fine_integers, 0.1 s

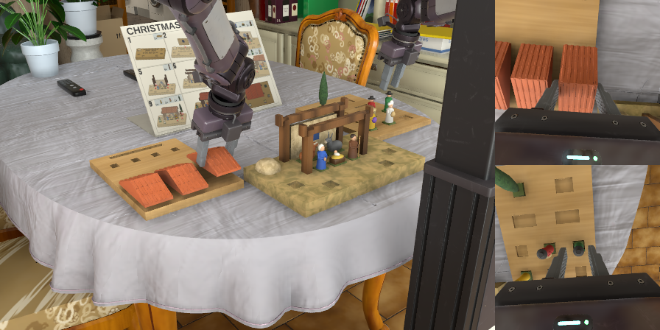R 396 -386 864, 26 0 -97, -2 -100 0, 35. L 343 214 832, 37 -1 -93, -2 -100 0, 57. Base. Camera -487 718 1252, 74 -52 -42, -58 -81 -2
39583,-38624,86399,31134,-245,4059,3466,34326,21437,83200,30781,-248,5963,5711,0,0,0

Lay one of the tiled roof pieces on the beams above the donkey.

39562,-38632,86402,31143,-248,4060,3466,34321,21501,86443,30777,-245,6001,4733,-19,1,0
